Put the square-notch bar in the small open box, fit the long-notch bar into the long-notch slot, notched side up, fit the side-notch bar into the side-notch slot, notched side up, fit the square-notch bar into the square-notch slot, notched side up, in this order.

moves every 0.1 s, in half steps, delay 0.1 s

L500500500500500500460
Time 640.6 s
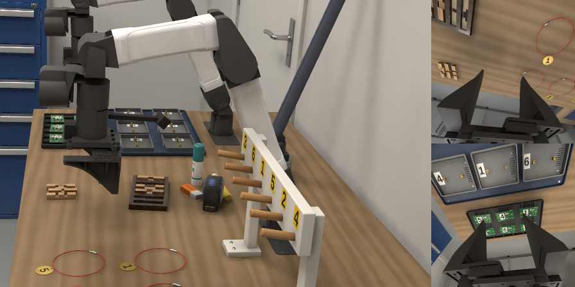C519 R433634708503600500519500402075 L461635562502600501519500402075

L503500512500502500460
L509500530498502501460
L518504551499504503481
L528506573499508503500
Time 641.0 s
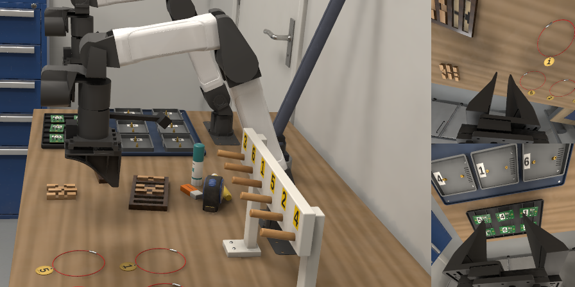C519 R433634708503600500519500402075 L462636565502600501518500402023

L532508587499510503500
L536508599499510503500
L535510605498510501500
L536514606498510501500
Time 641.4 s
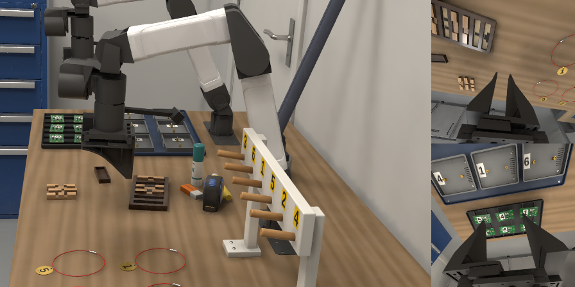C519 R433634708503600500519500402075 L466637578500600501513501401023

L536518603498510501500
L533524596500510500500
L527526579499508498500
L522526560498506501500
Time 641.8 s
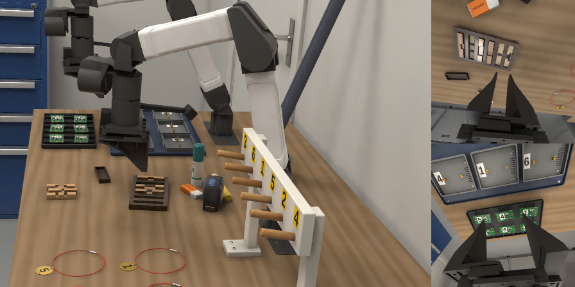C519 R433634708503600500519500402075 L472641598500600500506500400023

L514524539
L507526522
L504520509
L501516502
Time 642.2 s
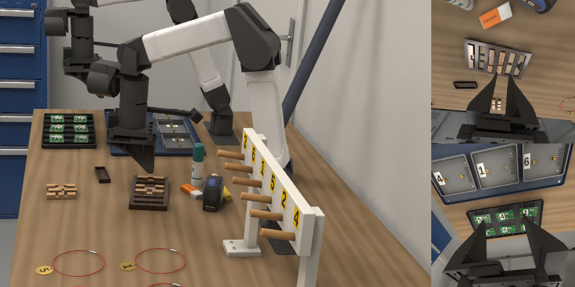C519 R433634708503600500519500402075 L475644604500600500504500400023

L502510499500500500500
hold
hold
L500504500
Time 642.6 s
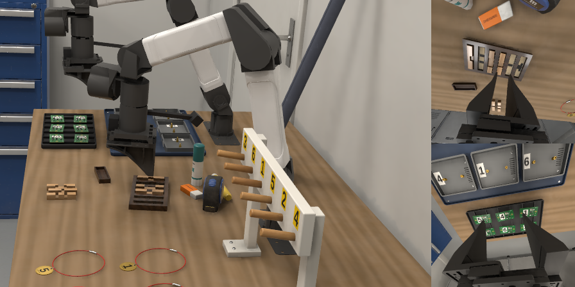C519 R433634708503600500519500402075 L475646604499600500504500400023

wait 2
L500504500
L494514502497500502500
L486524505494500506500
L480532506492500510500
L480536509493500512500
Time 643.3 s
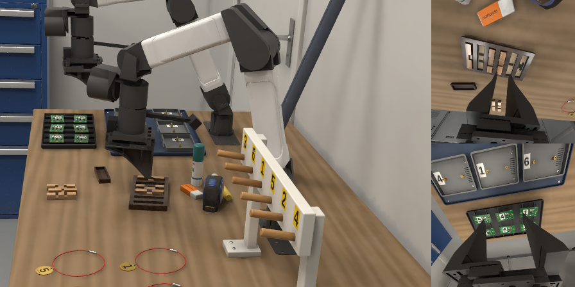C519 R433634708503600500519500402075 L473648605497600498504499400023

L480536506492500513500
L482534505493502512500
L488532503
L495530503498500504500
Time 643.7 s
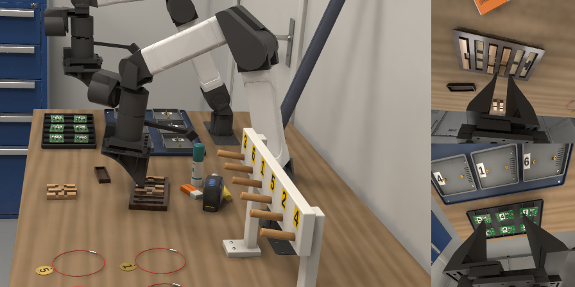C519 R433634708503600500519500402075 L470653606489599495503495400023

L501526502
L503520501
L503514498
hold
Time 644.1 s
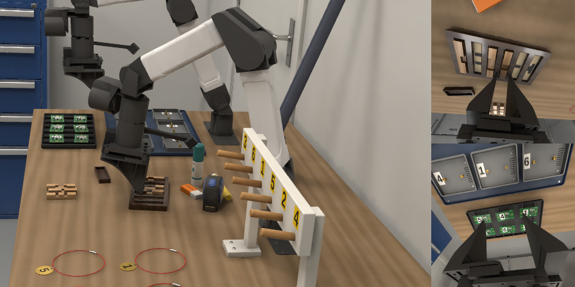C519 R433634708503600500519500402075 L469657606488599495504495400023

hold
L503506501
hold
hold
L502506499499500498485
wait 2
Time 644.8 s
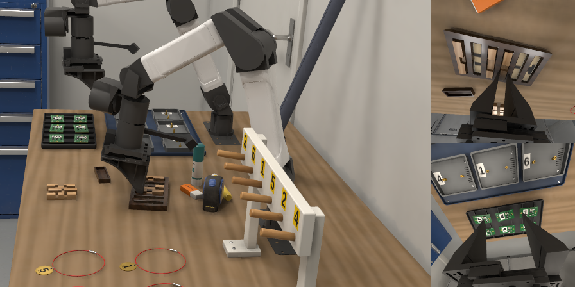C519 R433634708503600500519500402075 L469657606488599495504495400011

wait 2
L502506499497500499497
L502506499497500499497
L502506499499500498497
L502506499499500498497
L503506501499500498497
L502500499499500498497
L502492499500500500497
L503482501498500501497
L501474502498500501497
L494466506500508500497
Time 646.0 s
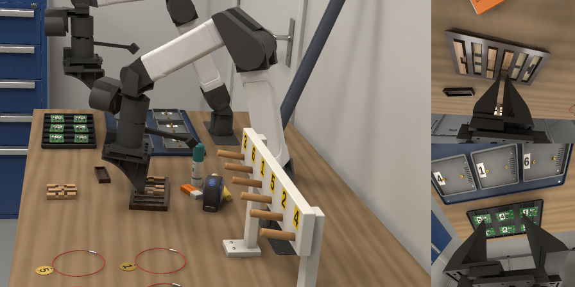C519 R433634708503600500519500402075 L470656606488599494504494400011

L483464518502524499497
L469464536501544497504
L454470550502564496500
L445480561501578494500
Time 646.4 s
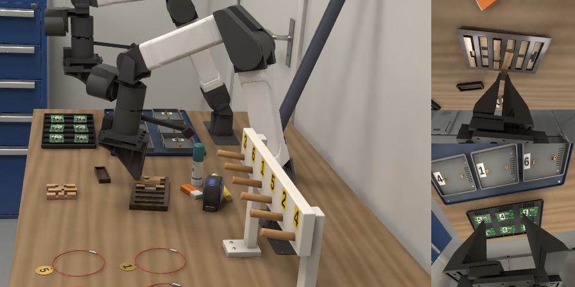C519 R433634708503600500519500402075 L466650610488599496487495401011

L438490569501588494500
L435496575501596494500
L433502579501598494500
L438508576501596494500
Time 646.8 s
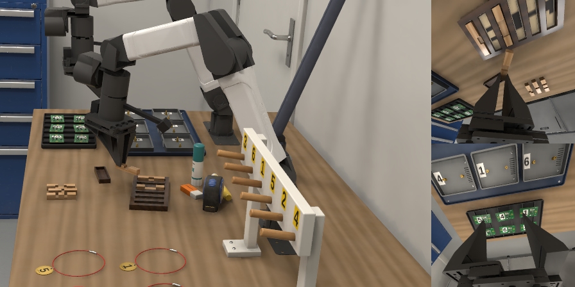C519 R433634708503600500519500402075 L456648621491600503439496421011

L444516571501590494500
L455526559502576496500
L465536545502558496500
L476536528501536497500
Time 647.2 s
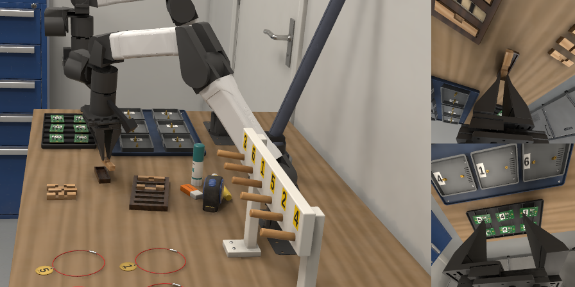C519 R433634708503600500519500402075 L447650632495600507410498456011

L487528516
L496518508500508500500
L497510507
hold
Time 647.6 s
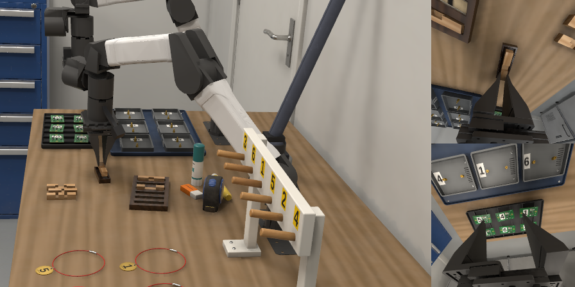C519 R433634708503600500519500402075 L444654635497600507404499471011

hold
L501508502
hold
hold
hold
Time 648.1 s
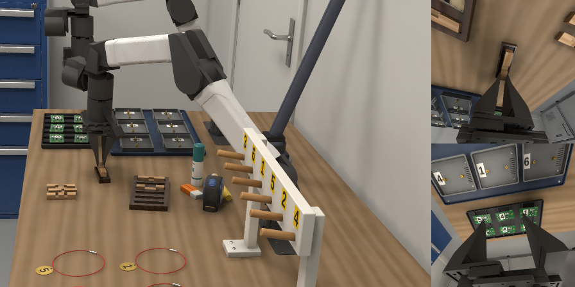C519 R433634708503600500519500402075 L444655635497600507404499471011

L501504504502502499500
L499504506503504501500
L500508507
L499514503
L500514500
L501514502
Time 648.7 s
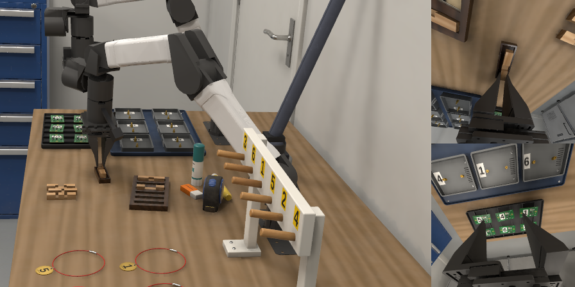C519 R433634708503600500519500402075 L443656636496600508404499472011

L502510503
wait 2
L503510501499500498500
L504512502
L503514501501498497500
L504516499
hold
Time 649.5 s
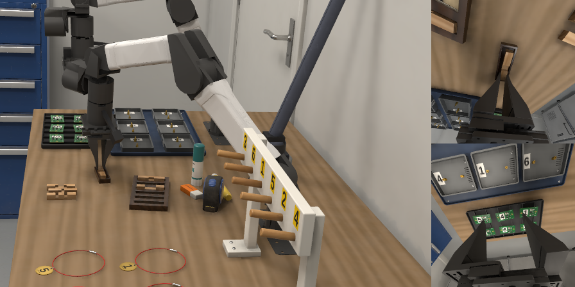C519 R433634708503600500519500402075 L443657635496600508404499472011

hold
hold
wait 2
L506514501499500496512
L507510503
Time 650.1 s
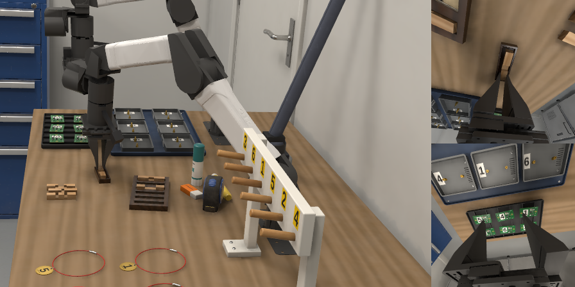C519 R433634708503600500519500402075 L444657636496600508404498472011

L506502501
L506492498499496496500
L507474486499482498500
L513462477497466499500
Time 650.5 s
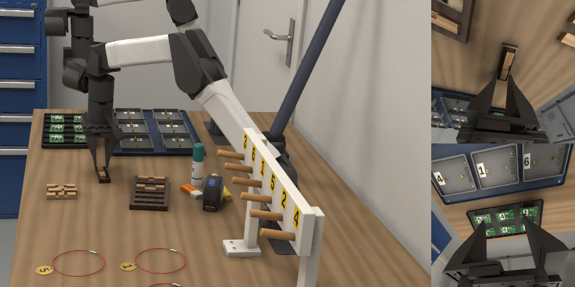C519 R433634708503600500519500402075 L444655635497600508404499470023

L526458463497446499500
L540458456497428502500
L556466447494414499500
L564474445494406499500
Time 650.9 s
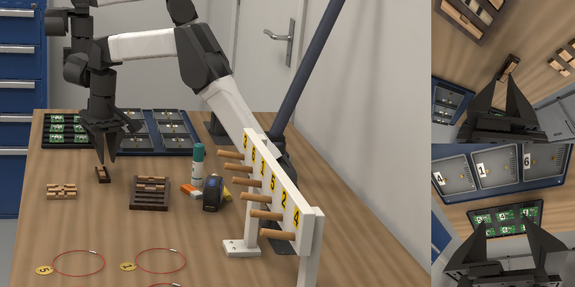C519 R433634708503600500519500402075 L449650629495600504419499441023

L569486441495402496500
L571496440494402494500
L564506442494408494500
L556514447494416494500
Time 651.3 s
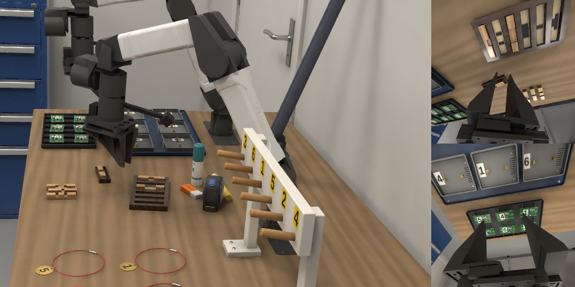C519 R433634708503600500519500402075 L460648619497600498464497407023

L547522459495434496500
L536528471496452498500
L520524484
L510516493498488501500
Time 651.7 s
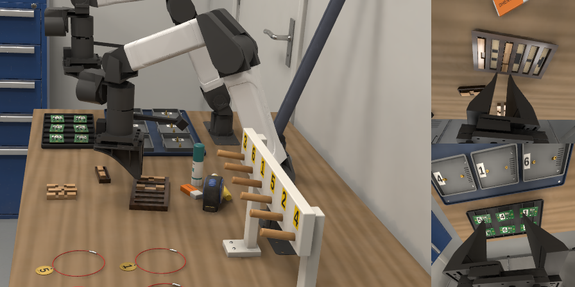C519 R433634708503600500519500402075 L468652612501600495501495400023

L502508499
hold
L499500496
L501500497
hold
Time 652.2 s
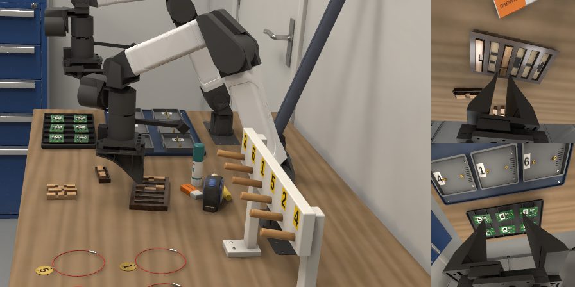C519 R433634708503600500519500402075 L469654612501600495503495400023

hold
L503502501
L507506503500500500500
L507512500499500498500
L507514500499502498500
L504516502
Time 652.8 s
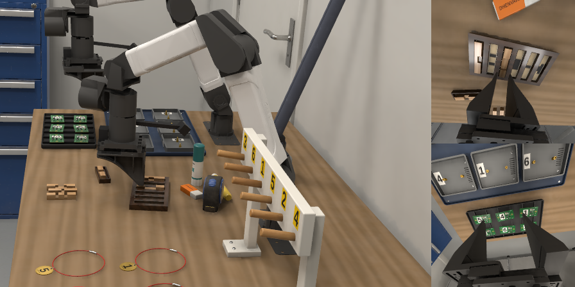C519 R433634708503600500519500402075 L470655612502600495503495400023

L503516501499500498500
hold
L503510501
hold
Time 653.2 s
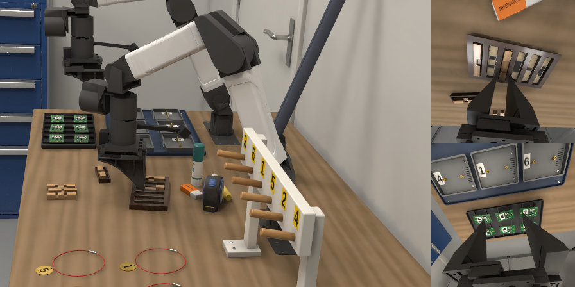C519 R433634708503600500519500402075 L470657612502600494503494400023

hold
hold
L501506502499500498486
hold
hold
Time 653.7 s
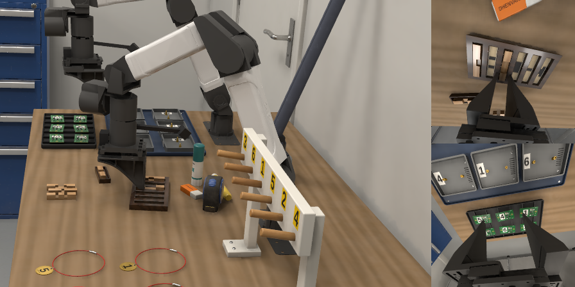C519 R433634708503600500519500402075 L470657612502600494503494400014

L500504500500500500496
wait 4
L501496502
L501488502
L498478501
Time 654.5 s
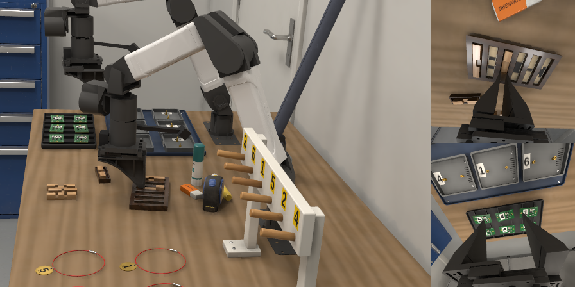C519 R433634708503600500519500402075 L470657612502600494503494400011

L496470501
L497470488
L500476471
L500488464
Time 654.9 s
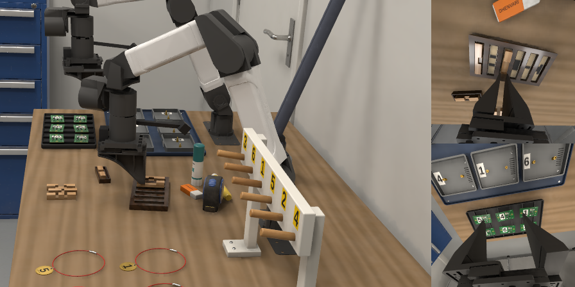C519 R433634708503600500519500402075 L470654612503600494503494400011

L503500464
L503508476
L501508487
hold
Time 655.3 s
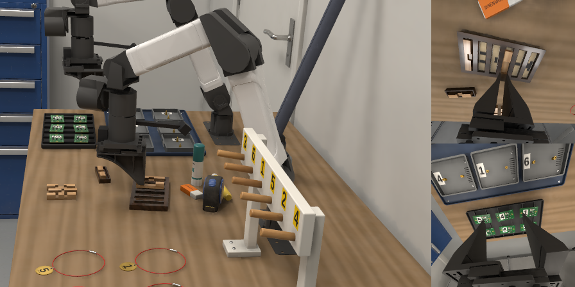C519 R433634708503600500519500402075 L470653606503600494503494400011

L499502498
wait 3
L501504497
L501506497
L502512496
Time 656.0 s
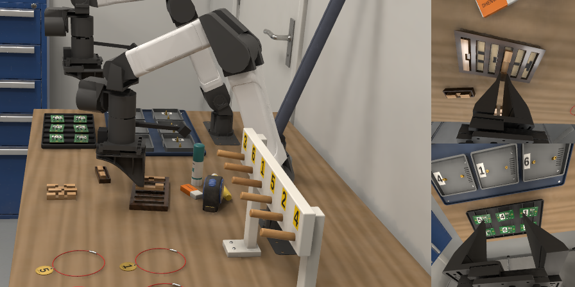C519 R433634708503600500519500402075 L470654606503600494503494400011

L502516496499500498500
L501518497
L499518498
L501516497
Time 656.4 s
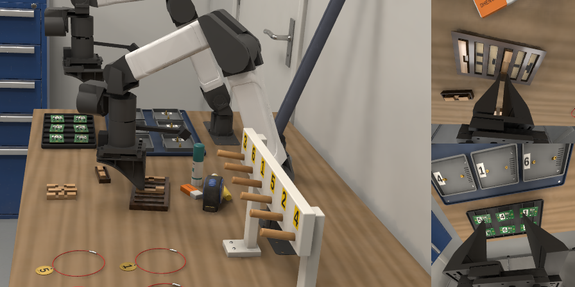C519 R433634708503600500519500402075 L470656606503600494503494400011

L501514497
L501512497
hold
hold
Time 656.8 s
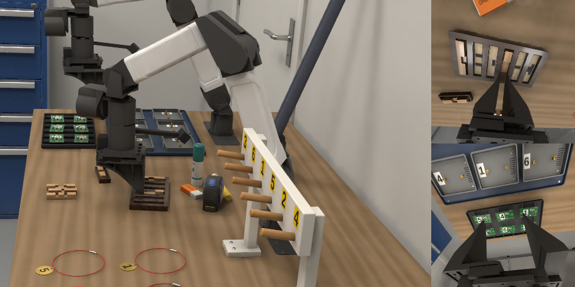C519 R433634708503600500519500402075 L470657606503600494503494400011

L501502497499500498512
L498498497
L498490497500500500500
L495480503
L496470522
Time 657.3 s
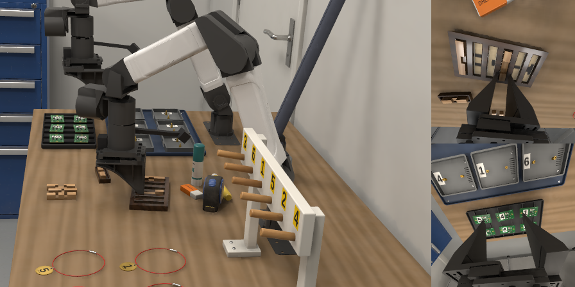C519 R433634708503600500519500402075 L470657606504600494503494400023

L496464544
L497470574
L498486593499500503500
L496506587
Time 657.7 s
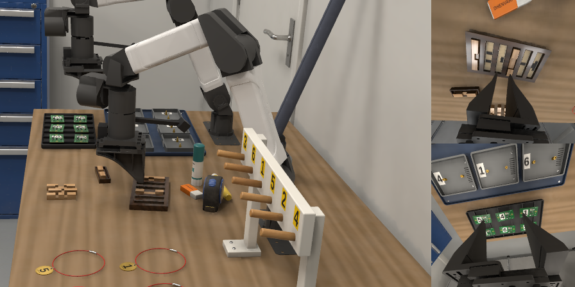C519 R433634708503600500519500402075 L469652612503600495503494400023

L497520567501500502500
L498522540
L501518519500500500500
hold
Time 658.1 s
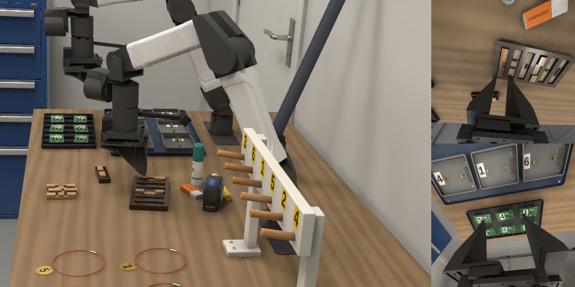C519 R433634708503600500519500402075 L469654624502600495503494400023

L498506504
hold
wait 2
L497510502
L497514502
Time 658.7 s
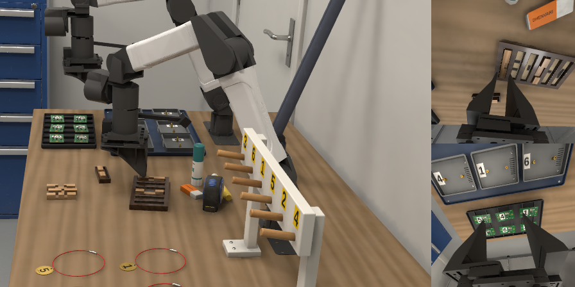C519 R433634708503600500519500402075 L469654625502600494503494400023

L501516504
L502514503
L501512502
L500510500
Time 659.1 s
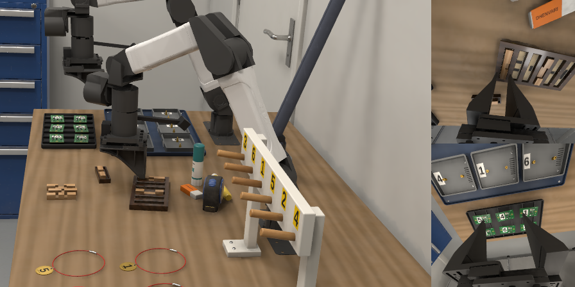C519 R433634708503600500519500402075 L469656625501600495503495400023

hold
hold
hold
L503506501500500500485
hold
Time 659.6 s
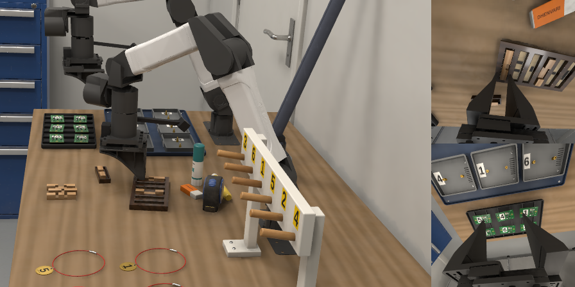C519 R433634708503600500519500402075 L469657625501600495503495400023

hold
hold
hold
L502502499499500498496
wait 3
L498494501500500500500
L498484501
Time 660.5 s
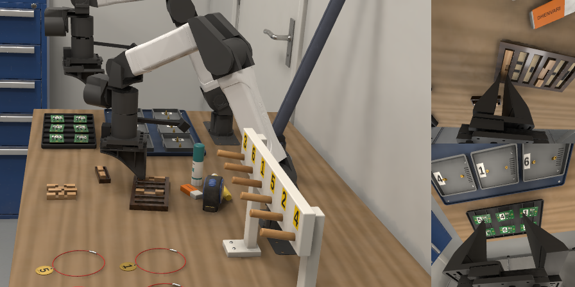C519 R433634708503600500519500402075 L469657625501600495503495400011

L501476502
L502470499
L500468486
L500468471501498502500
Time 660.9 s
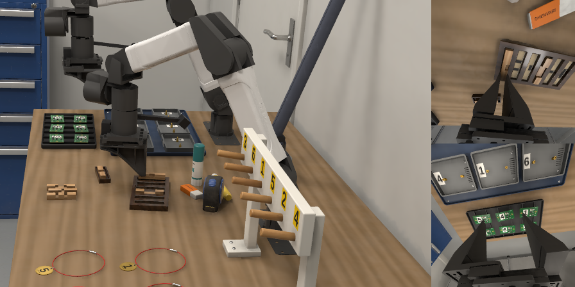C519 R433634708503600500519500402075 L469654625502600494503494400011

L496476452
L496486437
L500504440500500500500
L505516453
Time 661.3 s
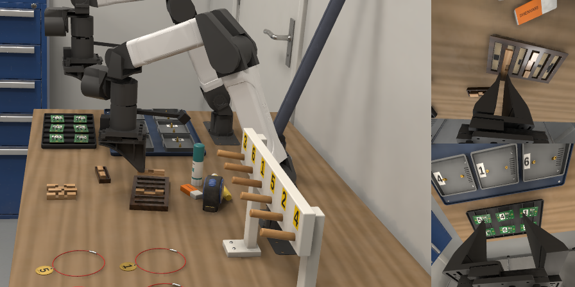C519 R433634708503600500519500402075 L468651618501600495504495400011

L504518473
L501512487
hold
L498500497
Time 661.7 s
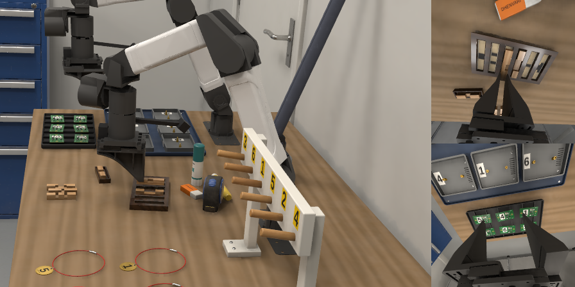C519 R433634708503600500519500402075 L469654612502600495504495400011

hold
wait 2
L499502498
L501506497
L501512497
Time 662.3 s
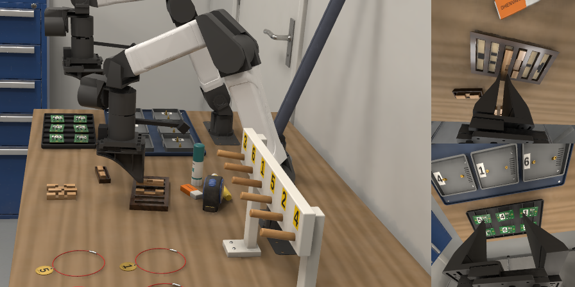C519 R433634708503600500519500402075 L469654612502600495504495400011

L502518496499502498500
L501518497
L502518499
L499516496
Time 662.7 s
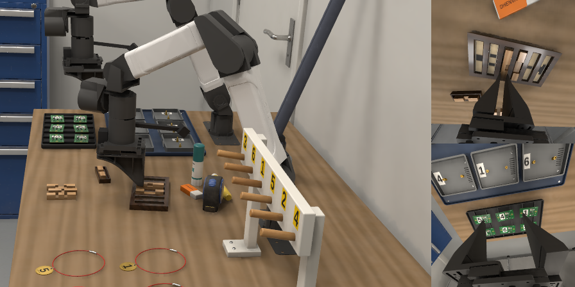C519 R433634708503600500519500402075 L469656612502600495503495400011

L499516496
L501512497
hold
hold
L499504498500500500512
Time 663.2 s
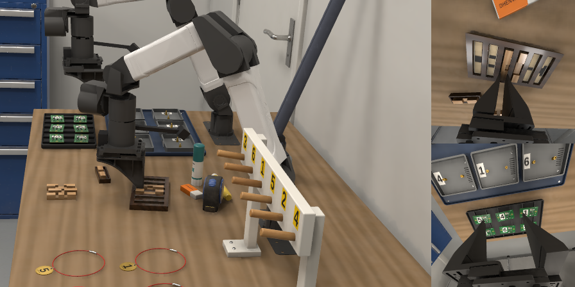C519 R433634708503600500519500402075 L469657612502600495503495400011

L498500497
L496492498
L495482503500504500500
L488470515501516502500
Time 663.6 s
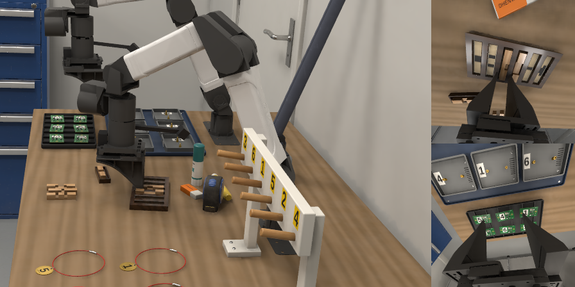C519 R433634708503600500519500402075 L469657612503600495503495400023

L478464525504532502500
L464466539505556504500
L452472547508574504500
L443482555508586504500
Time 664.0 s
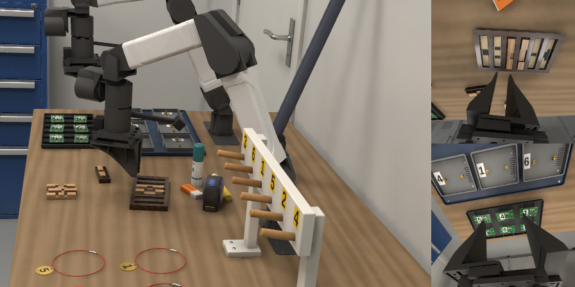C519 R433634708503600500519500402075 L465651616500600497482497402023

L438490559509592506500
L433498562509596506500
L432504560511598505500
L436510558511594505500
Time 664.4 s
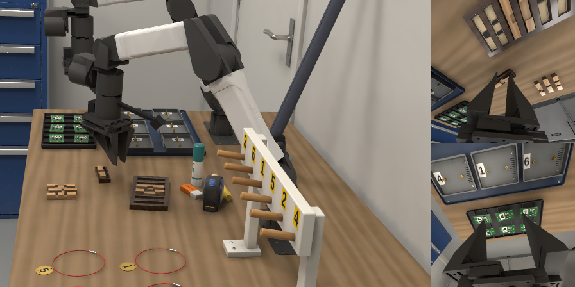C519 R433634708503600500519500402075 L454649626496600503433500426023

L446518549508584504500
L458526541506566506500
L470532530505548504500
L483530518504528502500
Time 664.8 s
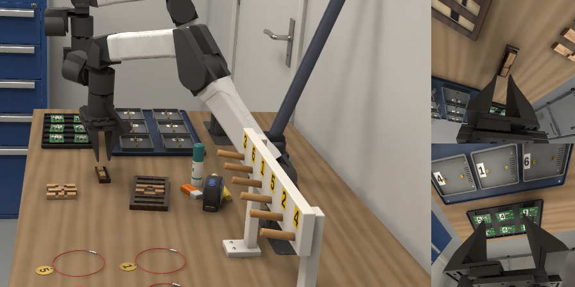C519 R433634708503600500519500402075 L445652634496599510407500464023

L492524510
L496516505
L501516502499502498500
hold
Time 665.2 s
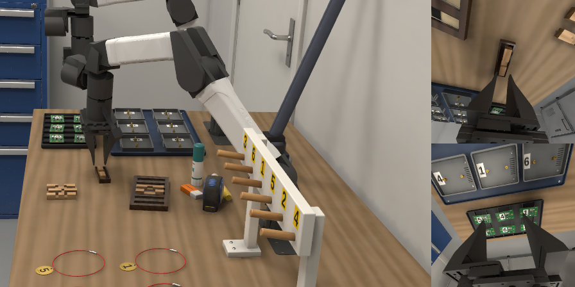C519 R433634708503600500519500402075 L443654636495599512404499472023

hold
hold
L503512501499502496500
L503518501
L504520502
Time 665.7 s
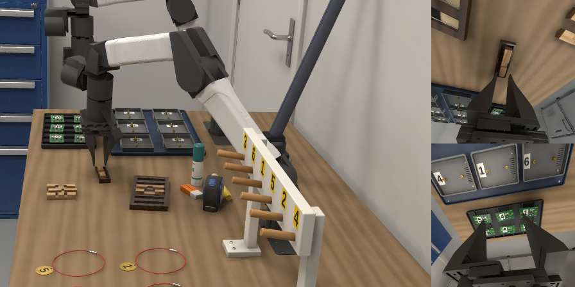C519 R433634708503600500519500402075 L443655635496599512404499472023

L501516502
L500516500
hold
L501510502
